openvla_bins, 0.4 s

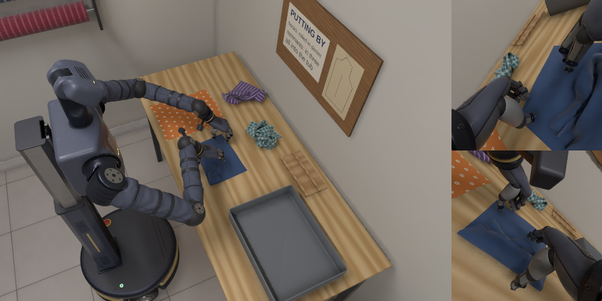R -80 46 1683, -1 61 79, 89 -35 29, 96, tips 15 -12 123, 21 106 124, 4 106 126, -13 107 122, -28 105 102. L -24 -57 1791, -2 61 79, -99 -10 5, 35, tips 15 -22 125, 21 -72 126, 4 -72 125, -12 -72 122, -28 -74 109. Base. Camera 1414, 1 -61 -79

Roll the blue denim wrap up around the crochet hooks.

127 137 139 128 128 128 255 128 128 128 128 128 128 128 128 128 128 128 128 128 128 128 128 133 135 128 128 128 91 128 128 128 128 128 128 128 128 128 128 128 128 128 128 128 128 128 128
